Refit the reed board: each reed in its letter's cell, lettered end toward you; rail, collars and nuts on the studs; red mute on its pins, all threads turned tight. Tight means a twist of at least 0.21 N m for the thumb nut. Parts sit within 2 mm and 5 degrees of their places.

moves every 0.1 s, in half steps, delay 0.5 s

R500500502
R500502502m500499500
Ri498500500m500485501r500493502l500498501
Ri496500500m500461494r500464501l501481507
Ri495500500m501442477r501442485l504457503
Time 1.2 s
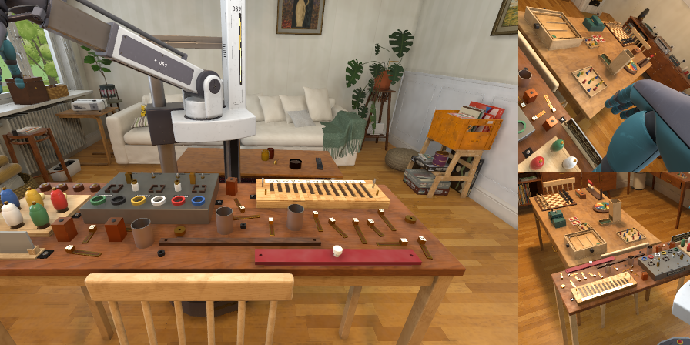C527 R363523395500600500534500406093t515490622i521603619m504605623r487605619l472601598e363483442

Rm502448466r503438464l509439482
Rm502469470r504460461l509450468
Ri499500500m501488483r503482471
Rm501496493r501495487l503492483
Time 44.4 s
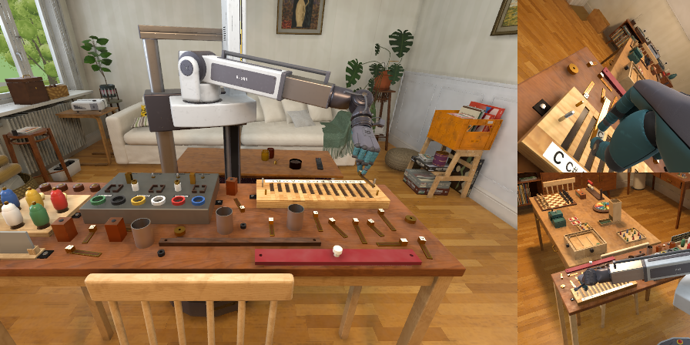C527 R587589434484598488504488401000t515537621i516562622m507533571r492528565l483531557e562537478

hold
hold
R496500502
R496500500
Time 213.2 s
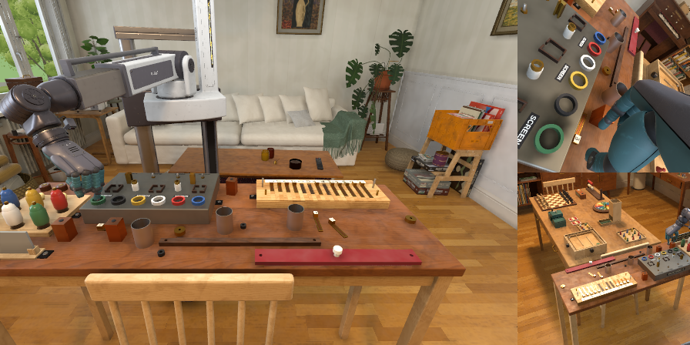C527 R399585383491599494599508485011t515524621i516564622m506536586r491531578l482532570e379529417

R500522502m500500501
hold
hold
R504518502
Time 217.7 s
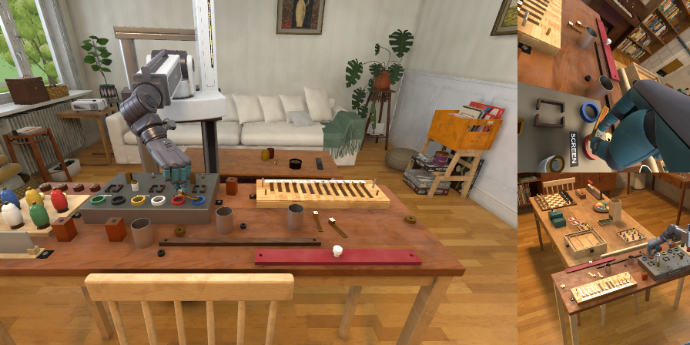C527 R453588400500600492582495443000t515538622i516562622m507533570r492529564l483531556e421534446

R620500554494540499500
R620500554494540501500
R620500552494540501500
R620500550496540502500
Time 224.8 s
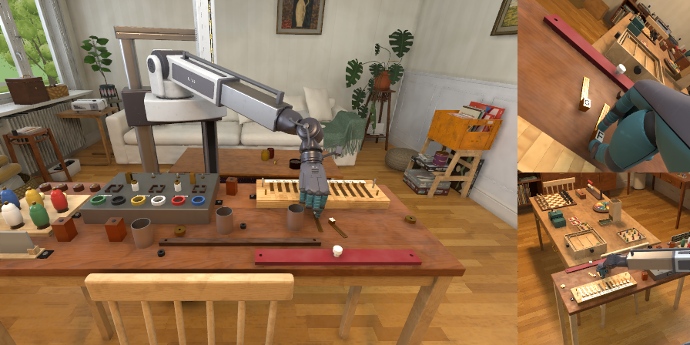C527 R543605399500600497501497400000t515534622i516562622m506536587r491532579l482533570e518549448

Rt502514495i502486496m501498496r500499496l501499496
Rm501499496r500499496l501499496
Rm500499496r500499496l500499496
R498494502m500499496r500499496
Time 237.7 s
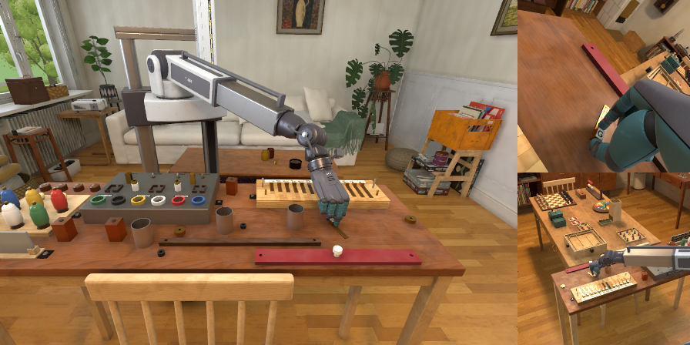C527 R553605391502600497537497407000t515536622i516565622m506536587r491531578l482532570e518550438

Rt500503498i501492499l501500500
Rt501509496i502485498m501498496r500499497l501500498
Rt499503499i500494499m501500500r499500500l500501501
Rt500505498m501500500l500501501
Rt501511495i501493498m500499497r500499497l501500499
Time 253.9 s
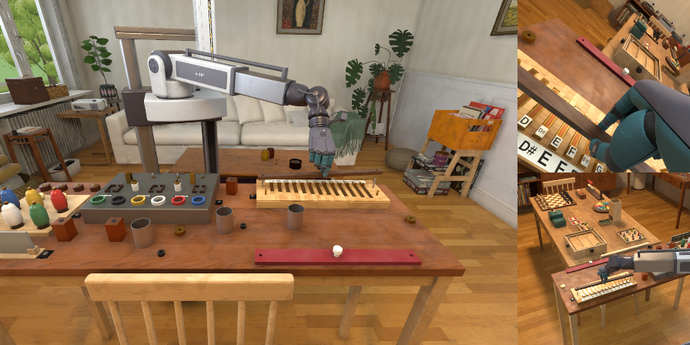C527 R554588430502600501501501400000t515535622i516562622m507533570r492529564l484531557e525534473

hold
R498504502500500504500
R500506502501498508500
R500506502501498508500
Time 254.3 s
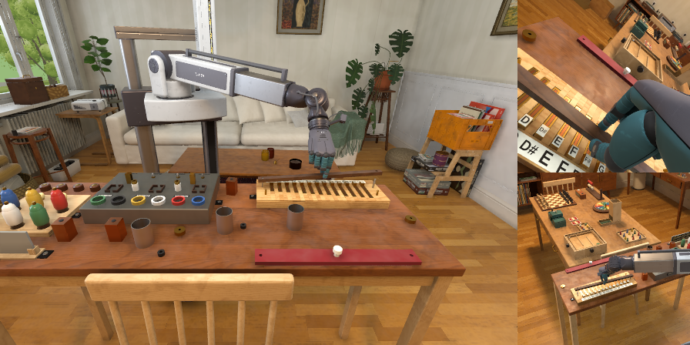C527 R554590430503600501501501400000t515535622i516562622m507533570r492529564l484531557e524535473

R500504502
R500502502500502502500
R500502500
R498502500
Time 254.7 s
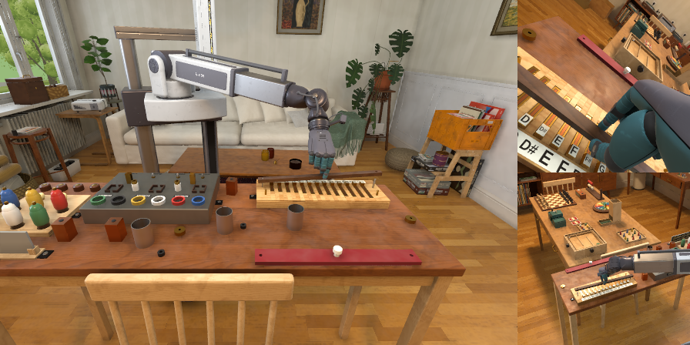C527 R554590430502600501501501400000t515535622i516562622m507533570r492529564l484531557e525536473

R498504502500500502500
hold
R500504502500500502500
R498502502500500502500
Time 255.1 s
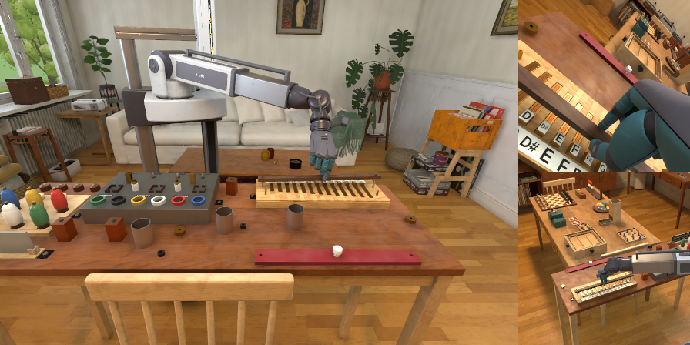C527 R554591430498600502501502400000t515535622i516562622m507533570r492529564l484531557e527536473

hold
R498500502
hold
hold
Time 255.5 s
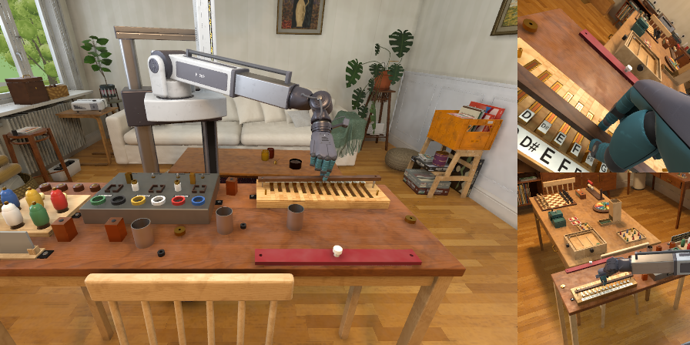C527 R554592430497600502501502400000t515535622i516562622m507533570r492529564l484531557e528537472

R496506500
R496512498502500502500
R498512502
R501508506500500500500
R500506502
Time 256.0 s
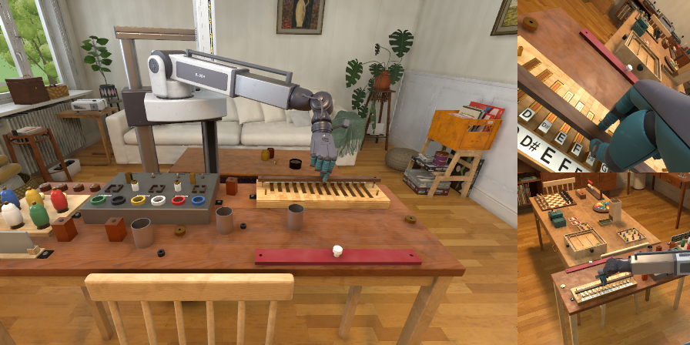C527 R554593430496600502501502400000t515535622i516562622m507533570r492529564l484531557e528537472

R498506498
R498504502
R498504506
R500506502
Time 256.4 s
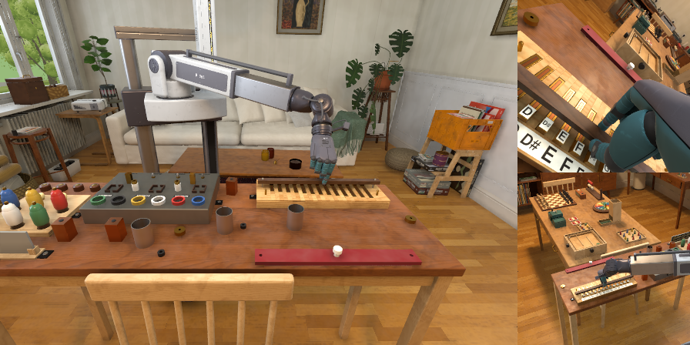C527 R554595430495600502501502400000t515534622i516562622m507533570r492529564l484531557e529539472

R500506498
R496504500
R494502505
R496500502
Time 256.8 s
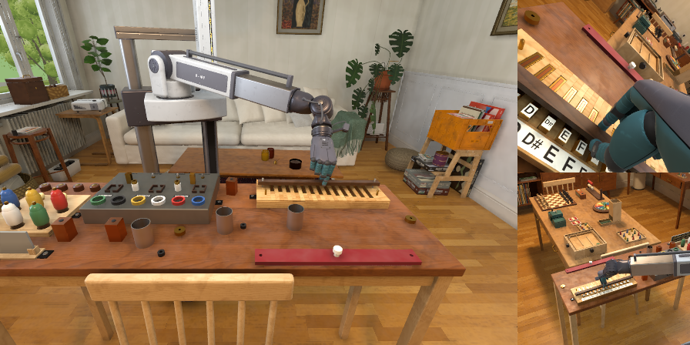C527 R554596430495600502501502400000t515535622i516562622m507533570r492529564l484531557e529540472

R498500498
hold
R498500502t502511496i502489497
Rt501504499i501496499r500500499
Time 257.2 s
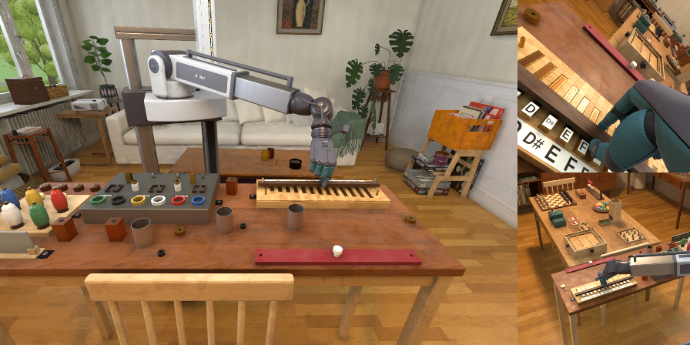C527 R554597429495600502501502400000t515535622i516562622m507533570r492529564l484531557e529541472

Rt500499500i500501500r500500501l500500501
Rr499500500l499500500
Ri500501500r500500499l500500499
Rt500499499i500501500r500500499l501500500
Rt500497499i499503500l501500500
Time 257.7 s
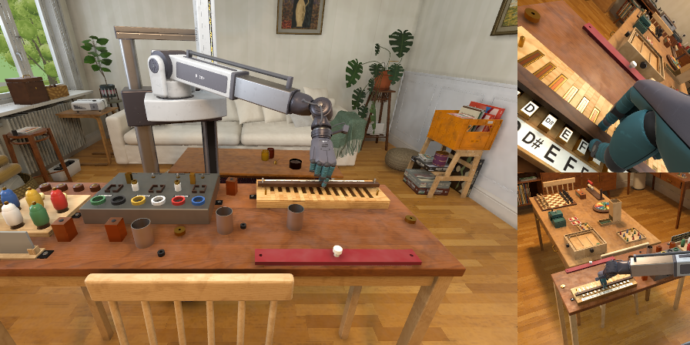C527 R554597429495600502501502400000t515534622i516562622m507533570r492529564l484531557e528541472

Rt500493500i499506501m500500504r500500503l500499504
Ri499505500m500501506r499501506l500499506
Rt500496500i500502500m500502511l499500507
Rm500501506l500500506
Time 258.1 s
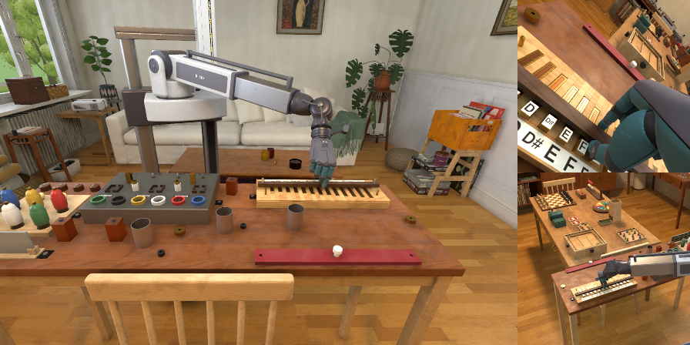C527 R554597429495600502501502400001t515533622i516564622m507533570r492529565l483531556e528541472

Rm500500507r500501503l500502508
Rm499502507r500501503
Rm500501505r500501503
Rm500501503r499501503
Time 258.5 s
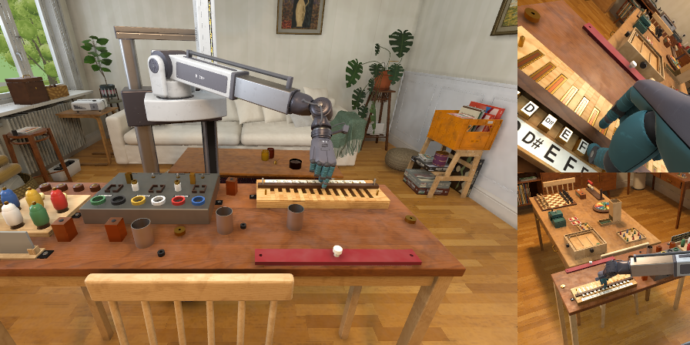C527 R554597429495600502501502400009t515527622i515569623m507533573r492529568l483530559e528541472

R498496502m500501502l500501502
R498476502r500500502l500501502
R492456497500496502500t500501500i500502500
R464456479499484506500t500506499i500497500m500500499r500499499l501500500
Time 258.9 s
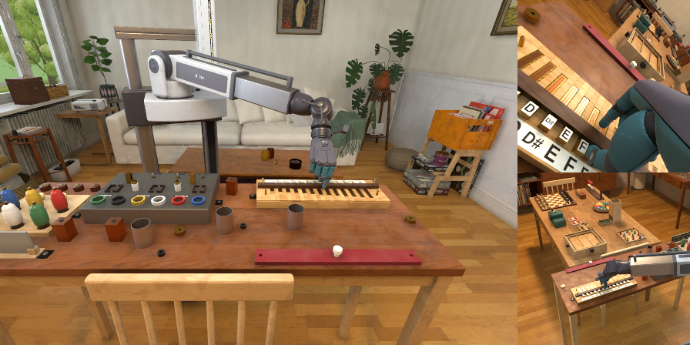C527 R554597429495600502501502400010t515526622i515569623m507534583r492531574l482531567e528541472

R431468458499472512500t500499500i500501500m500501500r500499500l500500501
R413482442497464516500t500503499i500499500
R405494438495462516500t500497501i500502501
R401500437495460516500t500498501
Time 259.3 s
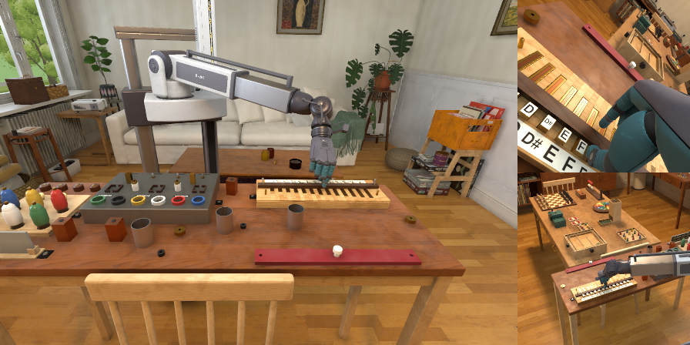C527 R554595429495600502501502400011t515526622i515569623m506536586r491532577l482532569e528539472

R401502437493458517500
R401502439491458517500
R401500439489460515500
R401500439489460513500
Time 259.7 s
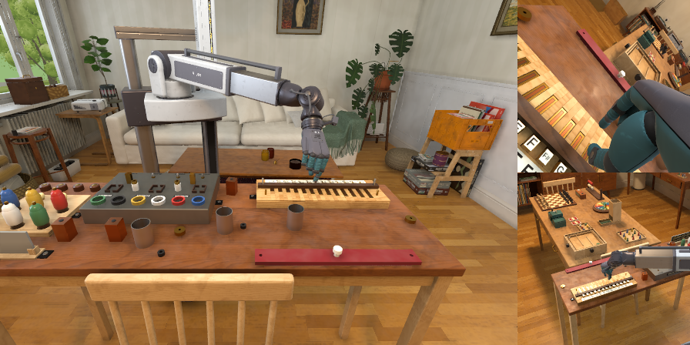C527 R542588421487599499519502402010t515528621i515569623m506537586r491531578l482532570e516533466

R405506440489460513500
R412524446489464511500
R427544458489470509500
R456550476494482505500
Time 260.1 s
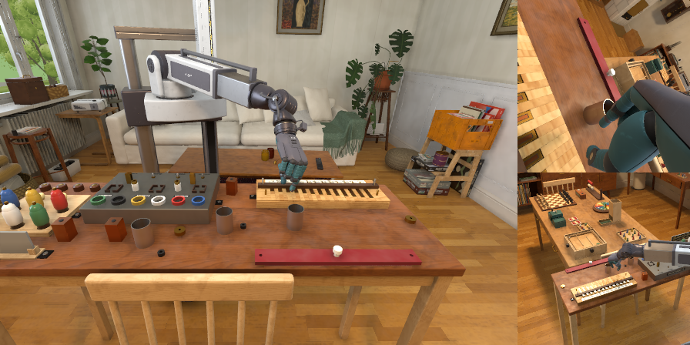C527 R521588407477597489548501412012t515526622i515570623m506537586r491531578l481532570e496534456

R483546493
R496528500
hold
hold
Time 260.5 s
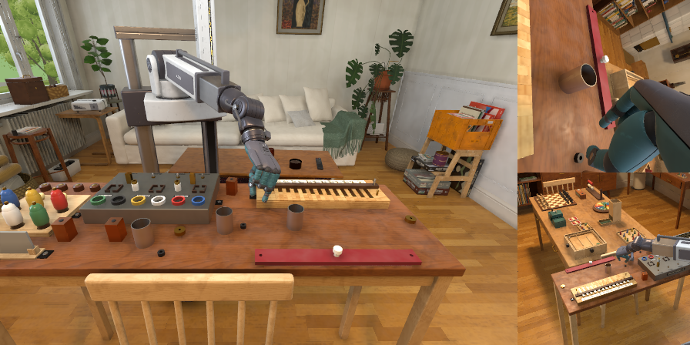C527 R501590393474593474571500429013t515526622i515570623m506537586r491531578l481532570e475537447

hold
hold
R494520498
R491538491
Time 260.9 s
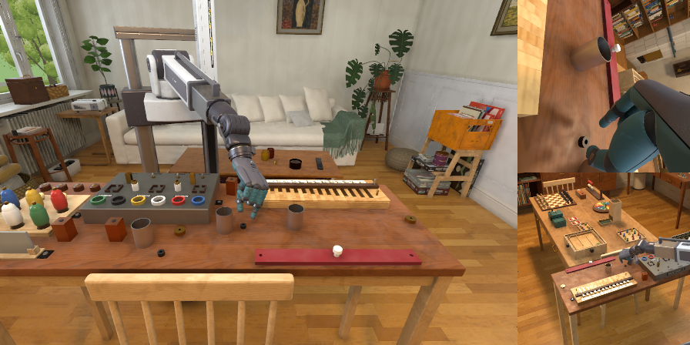C527 R495599389474592469576500435013t515526622i515570623m506537586r491531578l481532570e469545444

R489540489
R489532491
R490520495
hold
Rt501499500
